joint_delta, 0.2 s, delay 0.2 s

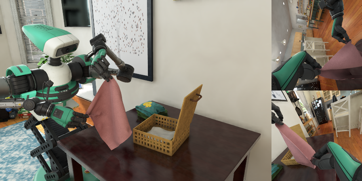R joints 115 81 -102 129 77 -22 82, 521 -121 945, 8 84 -54, 100 -9 1, 0, tips 16 40 125, 24 51 126, 6 46 125, -11 43 56, -22 42 51. L joints 100 21 -47 104 55 -87 -17, 576 -13 1113, 66 13 -74, -30 95 -9, 0, tips 13 -40 125, 24 -49 125, 4 -48 125, -10 -43 56, -22 -42 51. Torso joints 139. Camera 1264 -603 1352, -63 71 -32, 75 66 -3

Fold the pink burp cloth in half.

R495496499500485504513542t499477499i500523500m501530500r500498506l501498505 Lt503480492i497509496m501509495r500500500l500500500
